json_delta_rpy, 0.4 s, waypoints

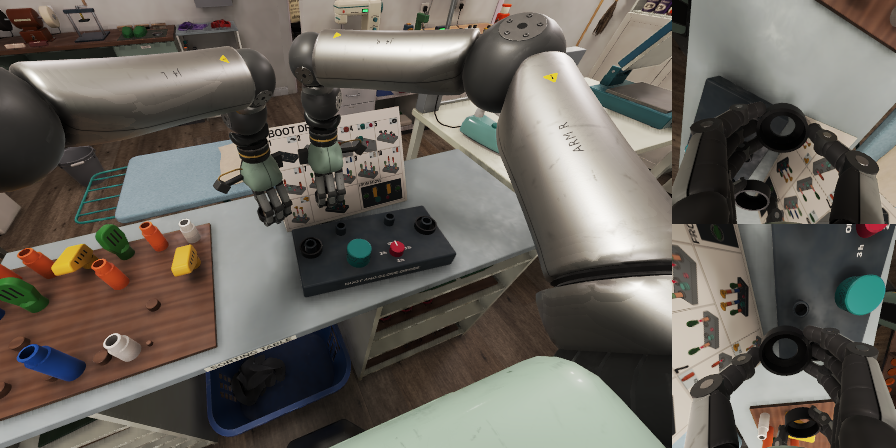R 629 -177 1037, 0 -1 -100, -100 4 0, 54, tips 0 -35 145, 23 30 146, 0 37 147, -23 29 146. L 616 -30 1038, 0 0 -100, 93 36 0, 54, tips 0 35 144, 23 -29 146, 0 -37 147, -23 -30 146. Base. Camera 134 -30 1476, 64 -22 -73, -33 -94 0

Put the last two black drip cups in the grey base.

{"right": {"position": {"x": -1.1, "y": 0.6, "z": 0.5}, "rotation": {"roll": -0.1, "pitch": 0.0, "yaw": 0.0}, "grip": 0.31, "thumb": {"thumb_x": 0.0, "thumb_y": 10.4, "thumb_z": -1.7}, "index": {"index_x": 0.0, "index_y": -3.7, "index_z": -0.8}, "middle": {"middle_x": 0.0, "middle_y": -12.3, "middle_z": -1.9}, "ring": {"ring_x": 0.0, "ring_y": -3.1, "ring_z": -0.8}}, "left": {"position": {"x": -0.6, "y": 0.2, "z": 0.6}, "rotation": {"roll": 0.1, "pitch": -0.5, "yaw": 0.0}, "grip": 0.31, "thumb": {"thumb_x": 0.0, "thumb_y": -10.1, "thumb_z": -1.8}, "index": {"index_x": 0.0, "index_y": 1.7, "index_z": -0.7}, "middle": {"middle_x": 0.0, "middle_y": 10.8, "middle_z": -2.1}, "ring": {"ring_x": 0.0, "ring_y": 3.7, "ring_z": -0.6}}, "base": {"forward": -12.8, "left": -75.3, "turn_left": -7.7}}
